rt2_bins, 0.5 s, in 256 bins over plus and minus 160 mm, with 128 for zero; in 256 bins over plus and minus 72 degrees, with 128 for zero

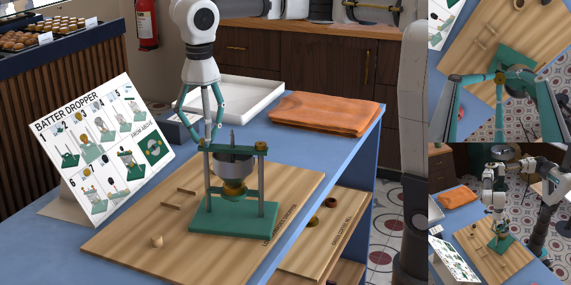R 518 51 226, 0 0 -100, -93 -37 0, 21, tips 0 -16 198, 15 9 199, -15 8 199. Base. Camera -232 905 765, 58 -69 -43, -78 -63 -5

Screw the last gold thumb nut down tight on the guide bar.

0 128 128 128 128 128 27 208 128 128 128 128 128 128 128 128 128 128 128 128
